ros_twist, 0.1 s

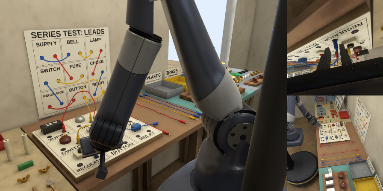R 399 159 65, 66 -25 -70, 32 95 -3, 24. Base. Camera -123 463 467, 67 -65 -34, -70 -72 0

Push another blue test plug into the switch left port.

twist: {linear: {x: -0.084, y: -0.033, z: 0.102}, angular: {x: -0.50, y: 0.32, z: 0.46}}
gripper: {position: 0.024}
cmd_vel: {linear: {x: 0.000, y: 0.000}, angular: {z: 0.00}}
